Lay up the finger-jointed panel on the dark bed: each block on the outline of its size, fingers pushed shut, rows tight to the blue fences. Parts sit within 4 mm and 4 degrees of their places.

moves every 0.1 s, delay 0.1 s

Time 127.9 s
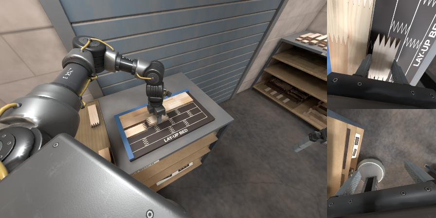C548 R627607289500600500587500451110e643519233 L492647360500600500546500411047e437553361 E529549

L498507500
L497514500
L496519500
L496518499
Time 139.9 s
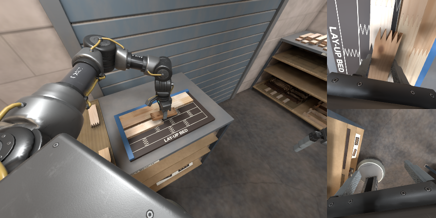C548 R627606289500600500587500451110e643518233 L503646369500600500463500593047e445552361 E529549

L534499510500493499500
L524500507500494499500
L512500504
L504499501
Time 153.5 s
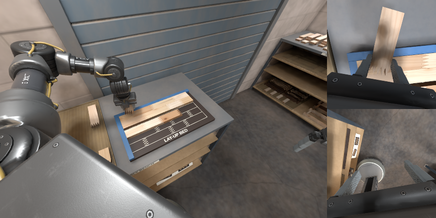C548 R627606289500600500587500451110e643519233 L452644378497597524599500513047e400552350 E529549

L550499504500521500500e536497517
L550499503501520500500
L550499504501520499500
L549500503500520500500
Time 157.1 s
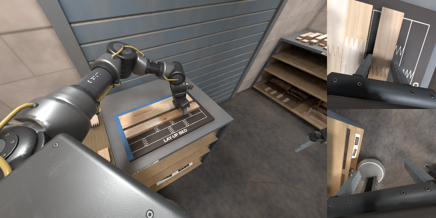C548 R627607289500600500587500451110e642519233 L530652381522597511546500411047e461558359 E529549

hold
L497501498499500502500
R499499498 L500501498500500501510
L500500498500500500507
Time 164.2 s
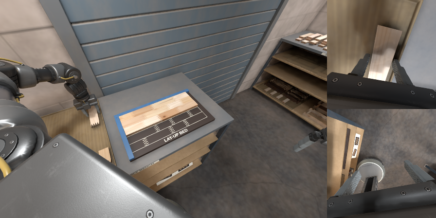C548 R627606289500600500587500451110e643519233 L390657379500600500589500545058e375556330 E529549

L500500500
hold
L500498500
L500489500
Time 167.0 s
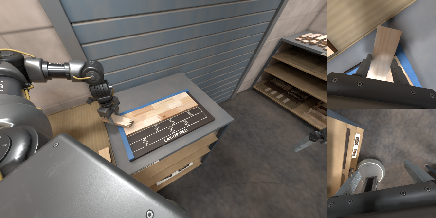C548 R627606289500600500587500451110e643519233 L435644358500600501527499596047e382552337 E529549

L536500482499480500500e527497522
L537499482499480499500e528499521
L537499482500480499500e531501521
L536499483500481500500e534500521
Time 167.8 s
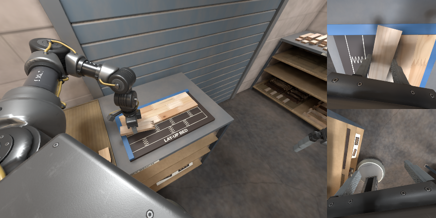C548 R627606289500600500587500451110e643519233 L465645344500600501472499596047e408552354 E529549

L526500487499486499500e533494510
L519500490500489500500e529493508
L512499494500493500500e519495505
Re500498501 L505499497e507498502
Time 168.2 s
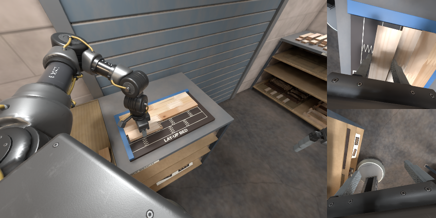C548 R627606289500600500587500451110e643519233 L474645339500600500455499589047e423550358 E529549

hold
hold
hold
L499505500
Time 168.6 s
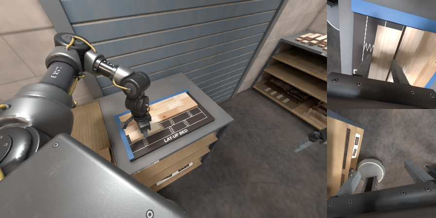C548 R627607289500600500587500451110e643519233 L475645338500600500454500589047e425550359 E529549

L498512499
L497517499
L496517499
L495514498
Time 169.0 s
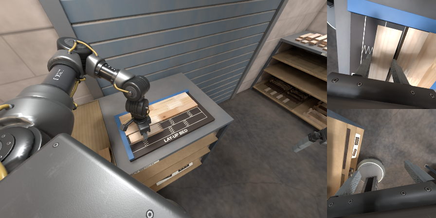C548 R627607289500600500587500451110e643519233 L474650338500600500454500589047e424553359 E529549

L494511496
L493505496
L493502496
L495500497
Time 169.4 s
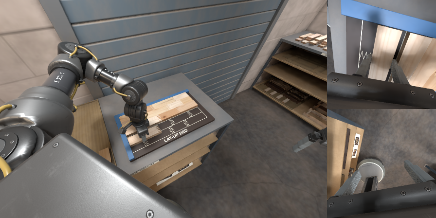C548 R627607289500600500587500451110e643519233 L472654337500600500454500589047e422557358 E529549

hold
hold
L497501498500500501500
hold
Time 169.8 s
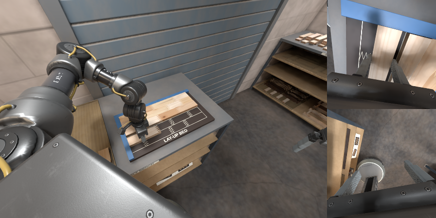C548 R627607289500600500587500451110e642519233 L471654337500600500454500589047e421557358 E529549

hold
L498501499
L499501500500500500510
L499501500500500500507
hold
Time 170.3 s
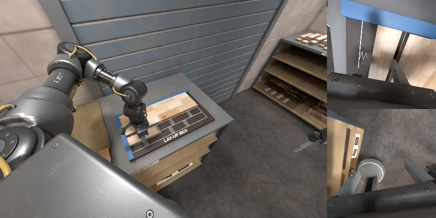C548 R627607289500600500587500451110e643519233 L471654337500600500454500589047e422557358 E529549

hold
L501498500
L500490500
L497482500500501500500
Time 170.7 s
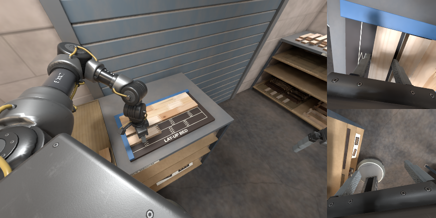C548 R627607289500600500587500451110e643519233 L471654337500600500454500589054e422557358 E529549

L483480500500505500500
L468483500500510500504
L454491499500514500500e448493479
L446497499500516500500e438498471
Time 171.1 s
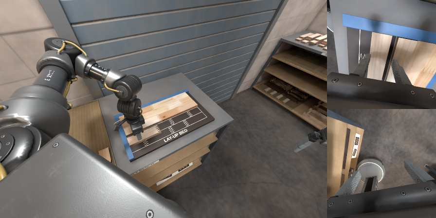C548 R627607289500600500587500451110e642519233 L465647337500600501460500592058e413553356 E529549

L442499499500517500500e434500463
L442499500500518500500
L442500499500518501500
L442500497500518501500
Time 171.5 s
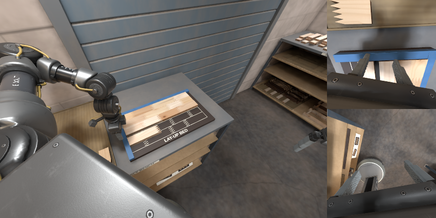C548 R627606289500600500587500451110e643519233 L446645337501600500479500598058e388552341 E529549

L443499494500519500500
L443499491500519500500
L444500486500519500500
L446500482500519501500
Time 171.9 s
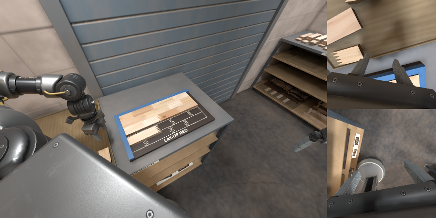C548 R627607289500600500587500451110e643519233 L419645335501600500508500600058e366555317 E529549

L447500476500519501500e473495437
L450500473501519501500e479482441
L452499469501519501500e485476441
L454499466501519500500
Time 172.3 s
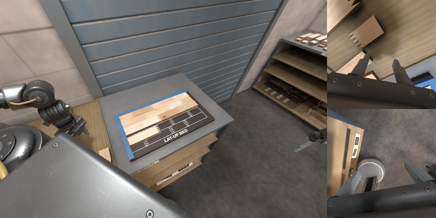C548 R627607289500600500587500451110e643519233 L398646326500600500534500594058e354554292 E529549

L457499462500518500500
L460499459500517500500
L462499457500516500500e502492438
L463500455500516500500e506495438
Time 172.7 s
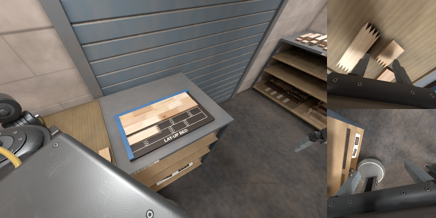C548 R627607289500600500587500451110e643519233 L380645311500600500556500583058e351546267 E529549

L465500454500516500500e510494442
L466500454500516501500e512487447
L467500454500516501500e513476460
L467500454500516500500e513464474
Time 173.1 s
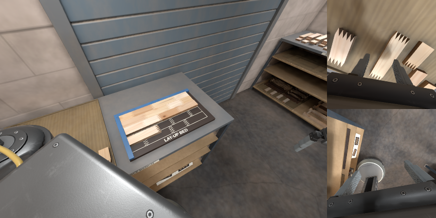C548 R627606289500600500587500451110e643518233 L365644293500600500573500568058e354542243 E529549

L468500457500515500500e512460487
L471499463500513500500e510463496
L477499470500510501500e507472503
L484499479500507500500e504481505
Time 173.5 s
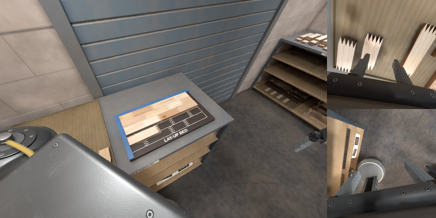C548 R627606289500600500587500451110e643519233 L352645276500600500586500552058e359528236 E529549

L492499490500504500500e502489503
L497500497e500496502
hold
hold
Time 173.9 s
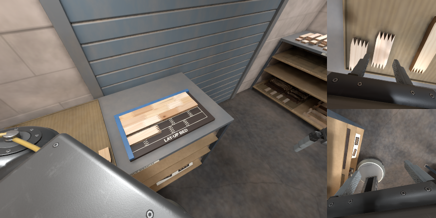C548 R627606289500600500587500451110e643519233 L348644270500600500589500546058e360523237 E529549

hold
L500510501e496504508
L500520501e492511516
L500527501e491518514
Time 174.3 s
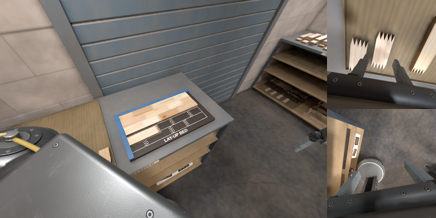C548 R627607289500600500587500451110e643519233 L348646270500600500589500546058e359524238 E529549

L500528501
L500524501
L500518500
L501509499
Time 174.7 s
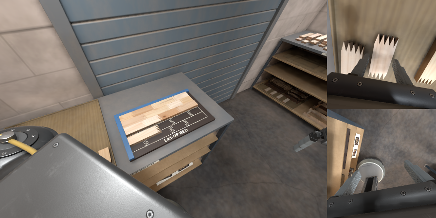C548 R627606289500600500587500451110e643519233 L348656271500600500589500546058e356531242 E529549

hold
hold
L500500500500500500475
hold
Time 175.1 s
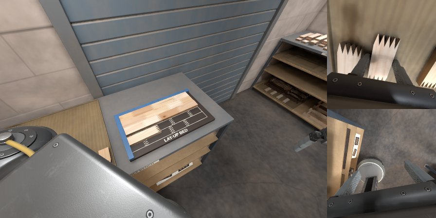C548 R627606289500600500587500451110e643519233 L348659271500600500589500546058e355533243 E529549

hold
hold
L500498500
L500489500
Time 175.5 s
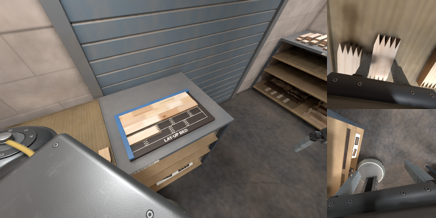C548 R627606289500600500587500451110e643519233 L348659271500600500589500546047e355534243 E529549

L500479500
L500470499
L501469500
L500479500e506478502
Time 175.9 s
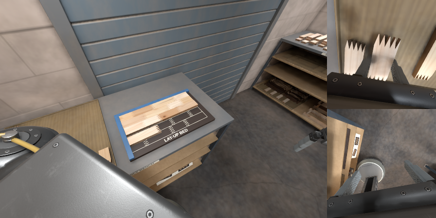C548 R627606289500600500587500451110e643519233 L348650270500600500589500546047e357527242 E529549

Le502490504
hold
L499501500
hold
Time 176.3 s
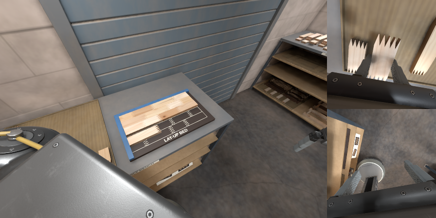C548 R627606289500600500587500451110e643519233 L348646271500600500589500546047e359521243 E529549

L504499503500501500500
L509499510500503501500
L517500520500506501500
L524500530500509500500
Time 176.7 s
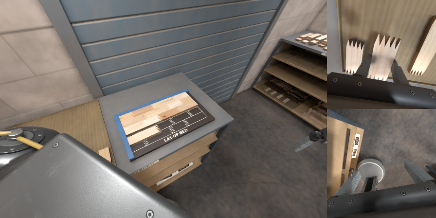C548 R627606289500600500587500451110e643519233 L350646273500600500590500543047e358521244 E529549

L531500538500512499500
L535500542500513499500
L537500544500514500500e493508539
L537500544500514500500e494511541
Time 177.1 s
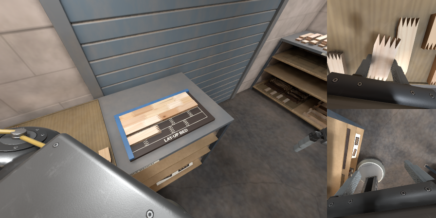C548 R627606289500600500587500451110e643519233 L363646288500600500596500528047e356522256 E529549

L537500545500514500500e495512543
L537500544500514500500
L537500545500514500500
L536500544500513500500
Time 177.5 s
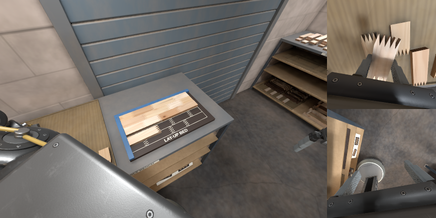C548 R627606289500600500587500451110e643519233 L376646304500600500599500511047e354527274 E529549

L539500544500514500500
L541500541500514500500
L543500538501514500500
L545499535501514500500
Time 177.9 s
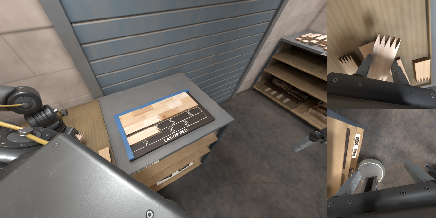C548 R627606289500600500587500451110e643519233 L394646323500600500599500489047e356535294 E529549

L548499533500514500500
L550500530500514500500
L551500527500514500500
L553500524500514500500
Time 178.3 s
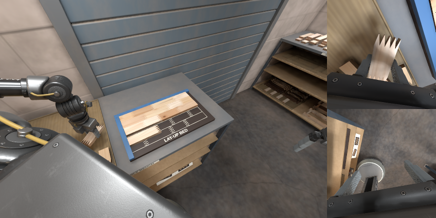C548 R627606289500600500587500451110e643519233 L411646335500600500596500472047e362549312 E529549

L554500521500514500500e537533547
L555500519500514500500e542524547
L555500517500513500500e547514546
L556500514500513500500e550506544
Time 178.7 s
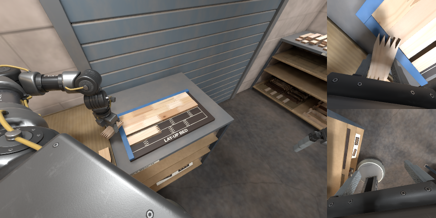C548 R627606289500600500587500451110e643519233 L436647345500600500587500451047e377562331 E529549

L556500512500513500500e554497542
L557499511501513500500e557490539
L557499509500512500500e557487534
L556500508500512500500e561482530
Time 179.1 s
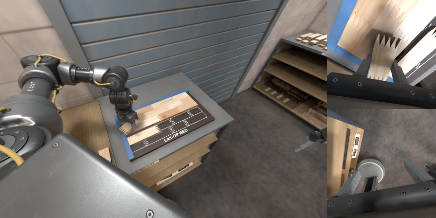C548 R627606289500600500587500451110e643519233 L459647350500600500577500436047e399562348 E529549

L557500508500513500500e564477526
L557499508500513500500e563478520
L557499509500513499500e560484515
L557500508500512499500
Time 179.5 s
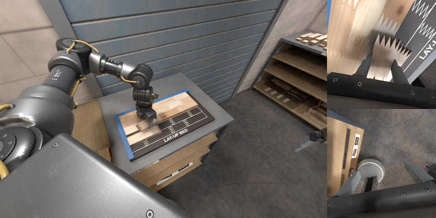C548 R627606289500600500587500451110e643519233 L482646353499600500564500423047e424554359 E529549

L554499508500512499500
L550499507500511500500
L541500506501509500500
L531500504501507499500
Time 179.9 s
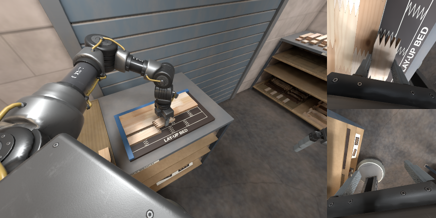C548 R627606289500600500587500451110e643519233 L503646356499600500551500414047e447552361 E529549

L519500502
L507499501500502500500
hold
L499499500500500500500
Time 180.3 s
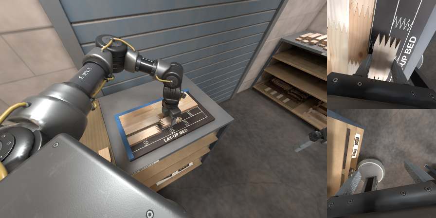C548 R627606289500600500587500451110e643519233 L510646357500600500546500411047e455552361 E529549

L500500500
L500501500
L499507499
L498513498
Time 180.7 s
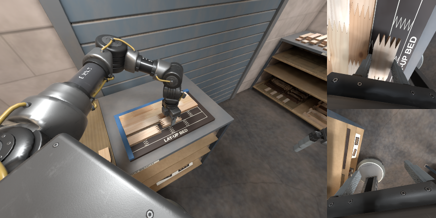C548 R627606289500600500587500451110e643519233 L510647357500600500546500411047e455552361 E529549

L497518498
L496519498
L493514496
L490509495
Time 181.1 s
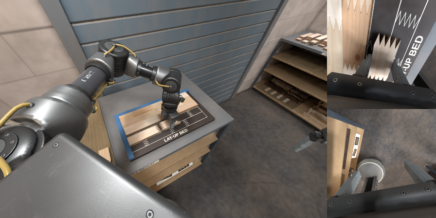C548 R627606289500600500587500451110e643519233 L509654356500600500546500411047e455557360 E529549

L488503494
L488501493499500500500
L488500493499500501500
L487501493
